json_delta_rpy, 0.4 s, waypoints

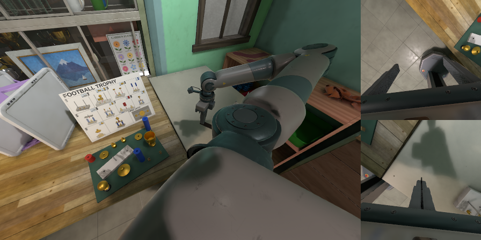R 249 -514 163, -5 1 -100, 2 -100 -1, 2. L 410 365 395, 0 0 -100, 37 -93 0, 128. Base. Head -55 50. Camera 97 -64 713, 37 -53 -76, -82 -57 0

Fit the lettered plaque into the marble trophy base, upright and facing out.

{"right": {"position": {"x": -66.1, "y": -121.0, "z": 29.3}, "rotation": {"roll": -0.4, "pitch": 1.2, "yaw": -37.6}, "grip": 0.00}, "left": {"position": {"x": -0.2, "y": 1.0, "z": -0.9}, "rotation": {"roll": -0.1, "pitch": -0.3, "yaw": -0.5}}, "base": {"forward": 0.0, "left": 0.2, "turn_left": 0.0}}
